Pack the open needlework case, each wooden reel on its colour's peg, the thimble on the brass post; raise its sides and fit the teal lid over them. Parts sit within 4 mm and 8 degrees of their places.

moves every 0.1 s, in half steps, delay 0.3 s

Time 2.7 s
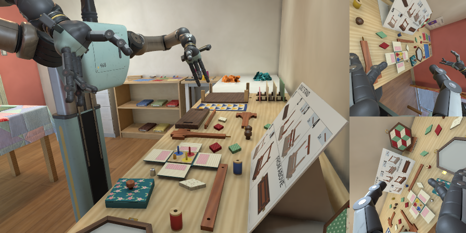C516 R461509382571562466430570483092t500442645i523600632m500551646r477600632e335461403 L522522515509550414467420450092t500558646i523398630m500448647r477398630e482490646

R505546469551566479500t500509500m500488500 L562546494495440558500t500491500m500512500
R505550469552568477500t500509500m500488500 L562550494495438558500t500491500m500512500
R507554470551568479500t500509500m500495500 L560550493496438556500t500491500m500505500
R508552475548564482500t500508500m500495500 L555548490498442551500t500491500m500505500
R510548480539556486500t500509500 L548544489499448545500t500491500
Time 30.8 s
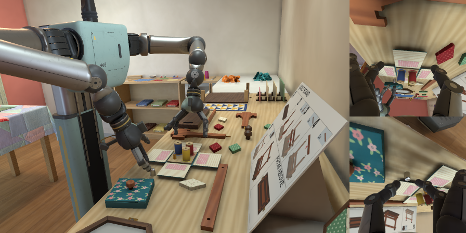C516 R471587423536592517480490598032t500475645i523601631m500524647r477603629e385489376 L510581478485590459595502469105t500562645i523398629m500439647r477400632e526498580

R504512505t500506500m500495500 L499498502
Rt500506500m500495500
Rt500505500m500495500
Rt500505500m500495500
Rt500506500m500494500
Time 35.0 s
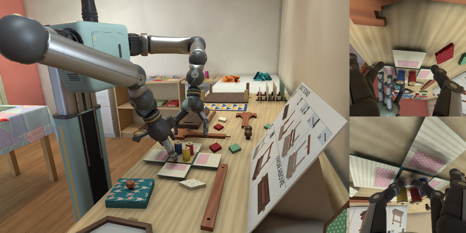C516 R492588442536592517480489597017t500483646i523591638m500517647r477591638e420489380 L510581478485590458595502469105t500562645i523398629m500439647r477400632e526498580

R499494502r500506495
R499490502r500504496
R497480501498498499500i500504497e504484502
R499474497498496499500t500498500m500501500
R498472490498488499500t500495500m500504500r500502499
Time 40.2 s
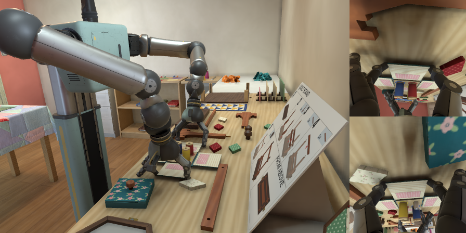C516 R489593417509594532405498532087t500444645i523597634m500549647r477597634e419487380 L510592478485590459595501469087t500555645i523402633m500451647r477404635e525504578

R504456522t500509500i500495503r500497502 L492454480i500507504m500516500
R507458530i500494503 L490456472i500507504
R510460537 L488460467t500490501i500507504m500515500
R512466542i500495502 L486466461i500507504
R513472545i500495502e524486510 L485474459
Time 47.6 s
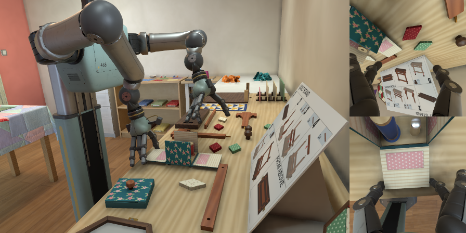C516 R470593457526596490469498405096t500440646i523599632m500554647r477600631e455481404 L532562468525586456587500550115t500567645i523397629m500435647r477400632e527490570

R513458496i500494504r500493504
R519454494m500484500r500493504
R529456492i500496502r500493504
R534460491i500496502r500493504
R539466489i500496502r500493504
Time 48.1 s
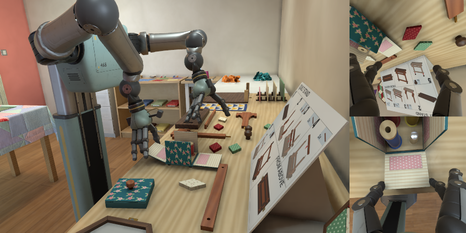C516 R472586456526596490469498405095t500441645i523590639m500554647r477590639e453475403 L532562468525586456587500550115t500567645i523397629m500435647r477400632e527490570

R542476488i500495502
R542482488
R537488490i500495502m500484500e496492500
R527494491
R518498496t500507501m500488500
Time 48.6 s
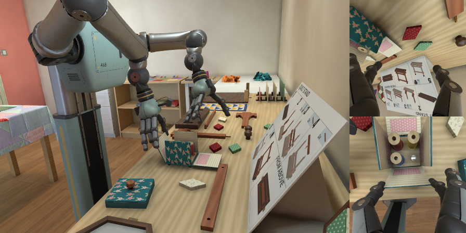C516 R482576453525596490468498405095t500441645i523584642m500554647r477580644e448467401 L532562468525586456587500550115t500567645i523397629m500435647r477400632e527490570

R510498498t500502500i500501500m500496500
R504498500t500499500i500502499m500501500
hold
Rt500499500
Rt500499500m500501500
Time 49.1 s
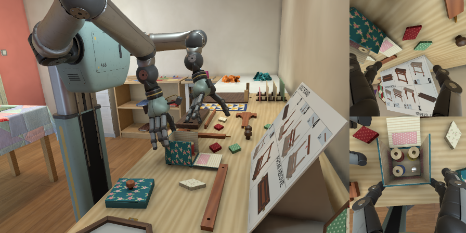C516 R489575450525596490468498405096t500441644i523579644m500554646r477579645e447466401 L532562468525586456587500550115t500567645i523397629m500435647r477400632e527490570

Rt500497500m500503500
Rt500494501i500507496m500509500r500508496
Rt500494501i500514492r500514492
Ri500516490r500513492
Rt500499500i500513491r500511492
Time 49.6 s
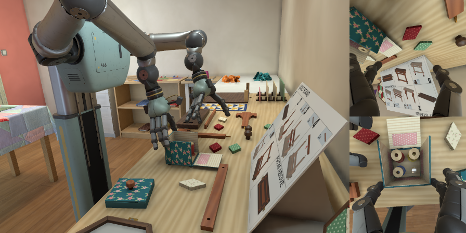C516 R489575450526596490469498405102t500438644i523581643m500558647r477580645e447466401 L532562468525586456587500550115t500567645i523397629m500435647r477400632e527490571

Rt500501500i500509493r500510493
Rt500501500r500509493
hold
Rr500503497
R498486499i500501499 L496500494502494501500
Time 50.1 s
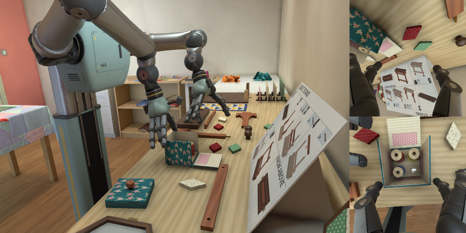C516 R489575450526596490469498405114t500433645i523600631m500565647r477598633e447466401 L532562468525586456587500550115t500567645i523397629m500435647r477400632e527490571

R496462498r500501499 L494504481503486504500
R492444489504510500500t500503500m500496500 L493506465505478507500
R484438474511526501500t500506500m500493500 L492510455507472508500
R475452460516540504500t500509500m500490500 L490512450509468509500
R471476451520546506500t500510500m500489500r500502498 L490514450508466511500e480482404
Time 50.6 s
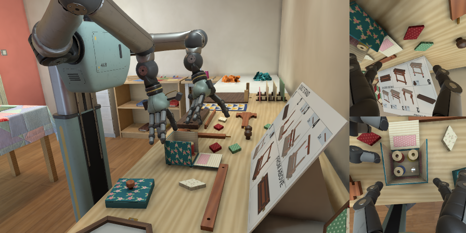C516 R489570450525596490468498405113t500434645i523602629m500564647r477600632e446464400 L532563465526588460583501556115t500567645i523397629m500435647r477400632e527490567

R470494449521550507500t500508500m500489500e426516451 L490512450508464511500e472462402
R470502449522550505500t500506500m500489500e425522454 L493510452508464511500e464466403
R471504451522550505500t500506500m500489500 L493512453506466510500e462488408
R471506451521550507500t500507500m500488500 L493514453506468510500e456496410
R471506451520548506500t500508500m500488500 L493524456507470508500e450502414
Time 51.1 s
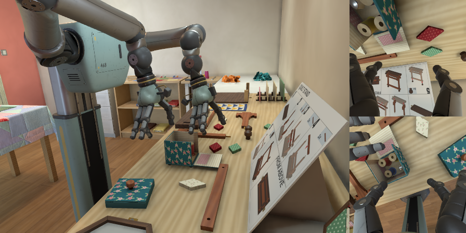C516 R482562438519598498433512427087t500445645i523602629m500550647r477600631e427462389 L529567451527593475561503579115t500567645i523397629m500435647r477400631e522486542

R471506451520550506500t500509499m500488500 L494538459505472507500
R471508451522550505500t500509499m500488500 L495546470504478506500
R471506451522550505500t500509500m500495500 L497542489
R470506453520550506500t500509500m500495500 L498530499500498500500
R470506453520550506500t500510500 L500512504
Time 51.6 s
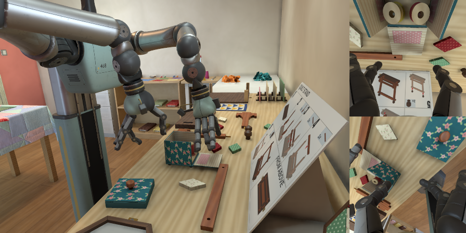C516 R474564424517598510406519470060t500455645i523602629m500532647r477600631e405471379 L527576439523597489535502594115t500567645i523397629m500435647r477400631e509486518

R471506451521550507500t500511500m500498500e428528496
R469506450522550505500t500502500m500496499r500502498
R469506450521550504500t500504499i500496503m500491498r500500499
R468508450520550506500t500502500i500501500m500501500r500502498
R469506450521550507500t500501500i500501499m500502501
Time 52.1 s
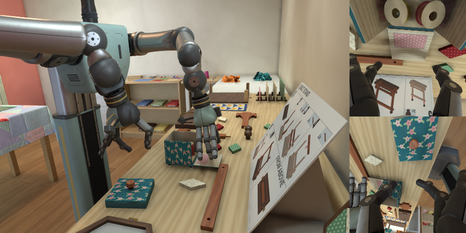C516 R466566410520595522403515521041t500467645i523602629m500526647r477600631e383481377 L527581438523597491532502595115t500567645i523397629m500435647r477400631e507490514

R471506451521550507500t500504500i500501500m500499500
R473512457520546506500t500501500i500501499m500502500r500504496
R479522467516542504500m500501500
R489528478512532502500t500502500m500503500
R501528498506514501500
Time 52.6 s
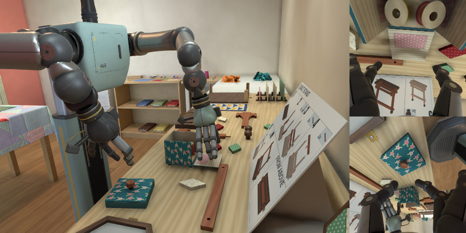C516 R457569396528591530424502565036t500470645i523602630m500523646r477599632e365491380 L527581438523597491532502595115t500567645i523397629m500435647r477400631e507490514

R505522507502504501500
R504510506r500504496
hold
hold
hold
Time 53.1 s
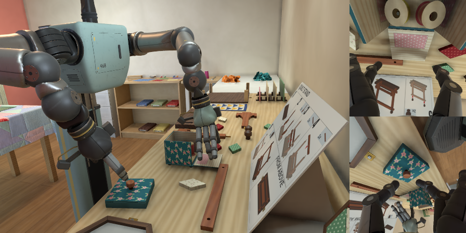C516 R456576393533589532438494578036t500472645i523602629m500526646r477598633e361494381 L527581438523597491532502595115t500567645i523397629m500435647r477400631e507490515

Rr500504496
hold
Rr500506494
hold
hold
Rr500504496
R501496503 L498498504
L499498506
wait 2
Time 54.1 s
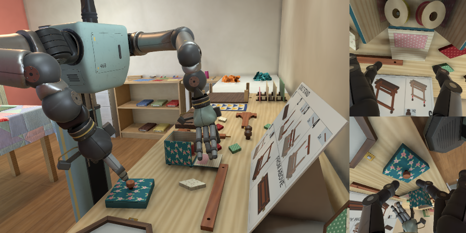C516 R456576393533589532438495578036t500472645i523603629m500526646r477599632e361494381 L527581438523597491532502595115t500567645i523397629m500435647r477400631e507490514

Rr500504496
L499500502
L499514502
L498528504499498502500
Rr500504496 L500532504
L500530504
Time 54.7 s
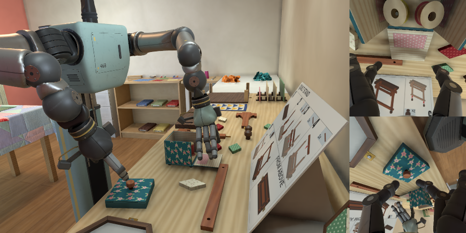C516 R456576393533589532438495578036t500472645i523603629m500526646r477598633e361494381 L527581438523597491532502595115t500567645i523397629m500435647r477400631e507490515

L498526504
L498520504t500498500m500502500r500497498
Rr500504496 L499516502t500495500m500505500
L499516502t500491500m500508500
Lt500490500m500510500
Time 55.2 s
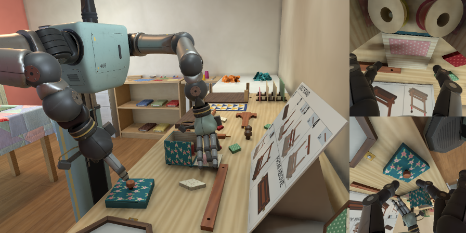C516 R456576393533589532438495578036t500472645i523603629m500526646r477598633e361494381 L528590438522597491532502595115t500567645i523397629m500435647r477400631e506496514

L500500504t500491500m500511500
Rr500504496 Lt500493500m500511500
Lt500503501m500503501
Lt500500501i500503502m500509501r500503503
Lt500495502i500506505m500514501r500506505
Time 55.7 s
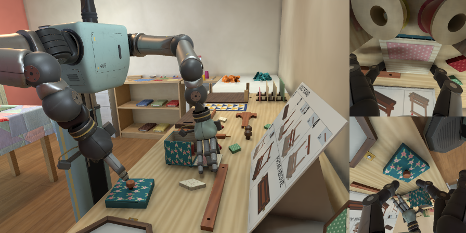C516 R456576393533589532438495578036t500472645i523603629m500526646r477598633e361494381 L528593438522597491532502595097t500559645i523397629m500444646r477398629e506498514

Rr500504496 L498492504t500493501i500506505r500506505
L498484504t500489501i500506505m500515500r500506505
L495476504i500506505r500506505
L493468505i500507505r500507505
Rr500504497 L486462506i500507504r500506504
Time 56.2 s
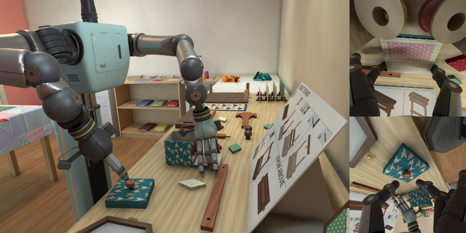C516 R456576393533589532438495578036t500472645i523603629m500526646r477597634e361494381 L528592438522597491531502595096t500560646i523403634m500447647r477403634e506498514

L479458510500500500500i500506504e505470503
L471460512i500507504r500505503
Rr500504496 L466464514i500507504m500516500r500505503
L463472515e504476506
Rr500504497 L460478516i500504502r500504502e498470499
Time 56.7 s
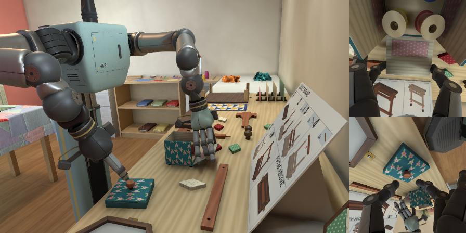C516 R456576393533589532438495578036t500472645i523603629m500526646r477599632e361494381 L524583440522597491531502595095t500559646i523412640m500446647r477411640e508492516

Rr500503498 L463484515e499476502
Rr500503497 L468490515e499482502
L474496511i500502501r500503501e496484498
Rr500502498 L482498509t500493500m500512500r500502501e494484495
L487498507t500498500i500501500m500504500r500499500
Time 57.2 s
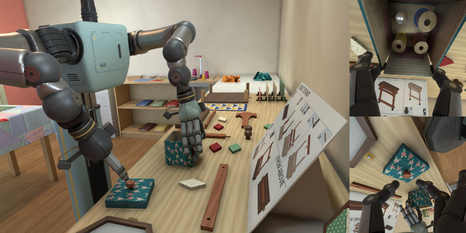C516 R456576393533589532438495578036t500472645i523603629m500526646r477602630e361494381 L514577443522597491531502595095t500559646i523419644m500446647r477417643e509485518

Lt500500501i500499499m500499500
Lt500501500
Lm500499500
Lt500501500i500499500m500499500
Lt500503500m500497500
Lt500507500i500493496m500493500r500494496
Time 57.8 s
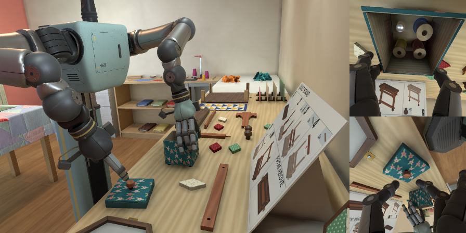C516 R456576393533589532438495578036t500472645i523603629m500526646r477601631e361494381 L511577444522597491531502595098t500561645i523420644m500444647r477417643e508481518

Lt500507500i500486492m500492500r500490494
R500500504 Lt500504500i500487492r500489493
R509514509 Li500488491r500490493
R515530514 Lt500499500i500495496r500494495
R515534514 Li500495496r500495496
R513530514t500501500m500499500r500502498 Li500496497r500496497
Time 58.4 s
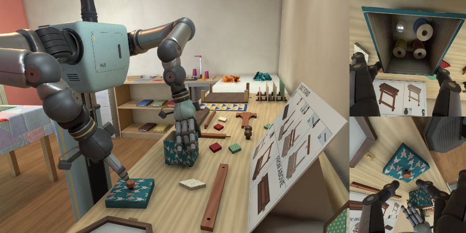C516 R457576393533589532438495578036t500472645i523603629m500526646r477601631e361494381 L511577444522597491531502595114t500568645i523406636m500436647r477407637e508481518

R509526514t500505500m500496500 Li500496497
R506520510 Li500496496r500496496
R504512506m500496500r500502498 Li500496496
Rt500504500m500496500 Lr500496496
R498498504t500504500 Lr500496496
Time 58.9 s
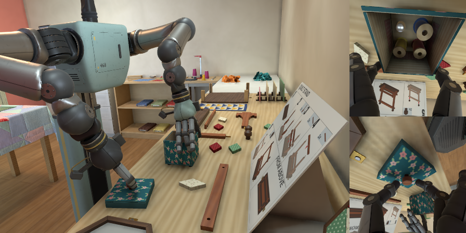C516 R460585396532589532438494578032t500474645i523603629m500524646r477601631e367492379 L511577444522597491531502595113t500567645i523402633m500436647r477402633e508481518

Rt500504500m500496500 Lr500493494
Rt500504500m500496500
Rt500504500 Lr500496496
Rt500501500m500499500 Lr500499499
Ri500498502r500502498 L495482504
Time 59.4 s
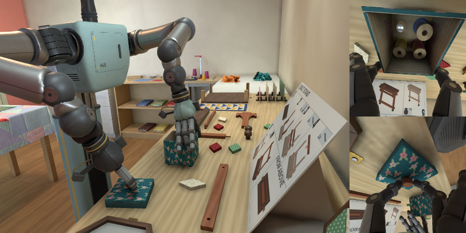C516 R461586397533589532438495578021t500480645i523603629m500519646r477600632e368492379 L511577444522597491531502595113t500566645i523402633m500436647r477400631e508481518

Rr500501499 L494456508498502499500r500497498e497462505
Ri500497503 L475446523496508494500e499442515
L446452544496518491500r500499499e506446528
R498480504 L425468558493526487500e503446529
R500452504 L421482565492528485500e494446520
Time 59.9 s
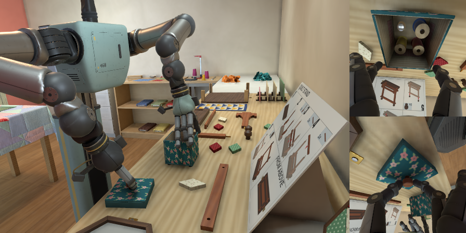C516 R461586397533589532438495578021t500480645i523601630m500518646r477599632e368492379 L510571445523597490533502594113t500566645i523402633m500436647r477398630e508478518

R511428514500502500500m500498500 L414490571493528483500e491458509
R523420530502504501500 L415492569492528485500e486472497
R538426549503506504500 L420490564492528485500e468458484
R553442568504506505500t500502499m500498499 L422492563494526486500e451450468
R561454579505508503500e570474487 L434494554497520489500e457466466
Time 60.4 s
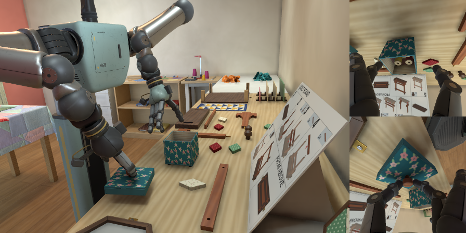C516 R463575399533589532439495579020t500480645i523599632m500518647r477599633e366492379 L489564461533591476555502583113t500566645i523402633m500436647r477397629e508463525

R563460582505510503500 L454496537498510495500e471484474
R565464583507508504500t500501500 L473496522
R564464580507508504500 L491498509500500500500
R563464582505510503500
R563462584505510503500
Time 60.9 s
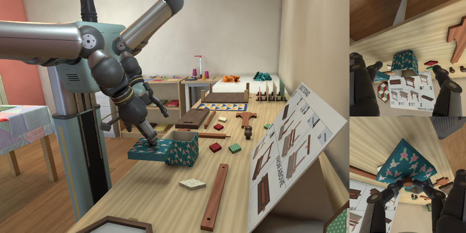C516 R478561417533589533446489583020t500481645i523599632m500518646r477599633e381485376 L472563474536587465569500572113t500566645i523402633m500436647r477397629e498453518

R562468581505508503500e590468517 L498498504
R558480575505508503500
R541498555505506503500
R519522528
R503526508
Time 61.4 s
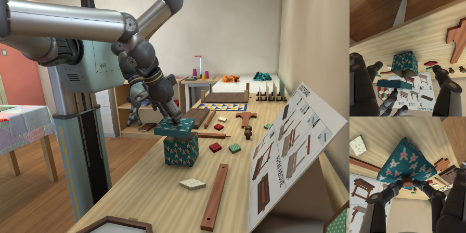C516 R496552439532588535453483587020t500481645i523599632m500518646r477599633e406476378 L472563475536587466569500572113t500566645i523402633m500436647r477397629e497453517

hold
hold
hold
R501498503
hold
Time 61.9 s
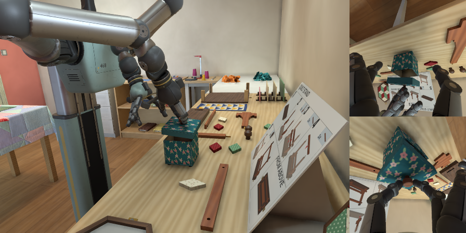C516 R501556444532588536455481587020t500481645i523599632m500518646r477599633e415477380 L472563474536587466569500572113t500566645i523402633m500436647r477397629e497453517

hold
R498500504
R497510505499502497500
R499520506
R500522504
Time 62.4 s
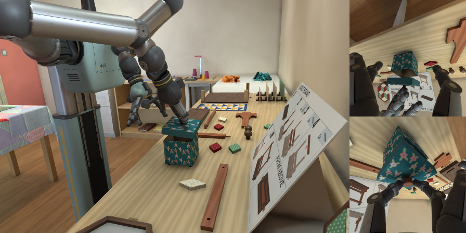C516 R501556444532588536455481587020t500481645i523599632m500518646r477599633e415477380 L472563475536587466569500572113t500567645i523402633m500436647r477397629e497453517

R498518504
R496510507
R495504511
R495500511
R495500509
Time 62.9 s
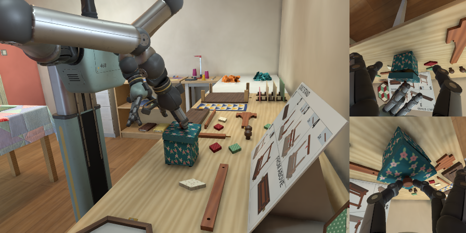C516 R501561445534587535456481588020t500481645i523599632m500518646r477599633e416480380 L472563475536587466569500572113t500567645i523402633m500436647r477397629e497453517

R496504507496500498500
R496506507491500495500
R496508507488500494500
R496510507488500494500
R495512506489500495500
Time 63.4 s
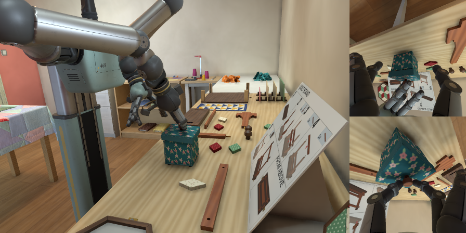C516 R500563447534588534455484588020t500481645i523599632m500518646r477599633e417480380 L472563475536587466569500572113t500566645i523402633m500436647r477397629e497453517

R495512504491500495500
R498514504e510500503
R500512504
R499506502
hold
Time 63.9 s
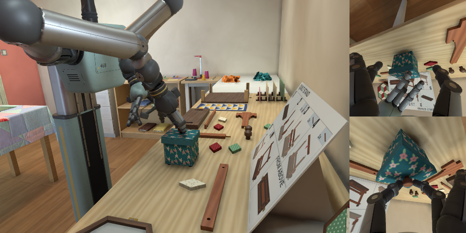C516 R499566448539589525455495589020t500481645i523599632m500518646r477599633e419480381 L472563475536587466569500572113t500566645i523402633m500436647r477397629e497453517

hold
R500502504m500499500r500501499
Rt500501500
R499502502t500499500m500501500r500501500
Rr500501499
R498498504t500498500m500501500
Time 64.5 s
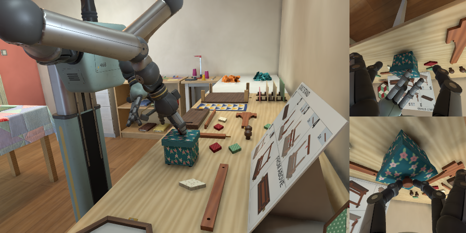C516 R499567447539589525455495589020t500481645i523599632m500518646r477598633e420480381 L472563475536587466569500572113t500567645i523402633m500436647r477397629e497453517

R498488504m500501500
R499466502t500496500m500503500
R494446499t500493500i500501499m500507500r500502499
R476432485t500494500i500502498m500506500r500503498
R455428470i500503498
